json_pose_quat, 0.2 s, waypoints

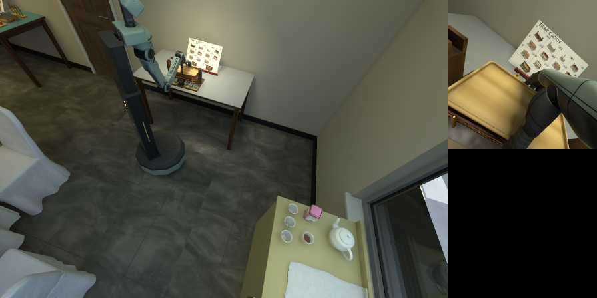R 560 293 123, 2 2 -100, 81 58 3, 115, tips 19 -23 142, 28 135 143, 5 134 145, -16 135 140. Base. Camera -365 -1428 1303, 43 42 -80, 79 -60 10
{"arm": {"position": [0.560, 0.293, 0.123], "rotation": [0.005, 0.458, 0.889, 0.012], "gripper": 0.115, "thumb": [0.019, -0.023, 0.142], "index": [0.028, 0.135, 0.143], "middle": [0.005, 0.134, 0.145], "ring": [-0.016, 0.135, 0.140]}, "base": [0.000, 0.000, 0.000]}

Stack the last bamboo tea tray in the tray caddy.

{"arm": {"position": [0.562, 0.292, 0.120], "rotation": [0.004, 0.458, 0.889, 0.016], "thumb": [0.018, -0.004, 0.146], "index": [0.027, 0.120, 0.148], "middle": [0.005, 0.127, 0.146], "ring": [-0.016, 0.133, 0.141]}}
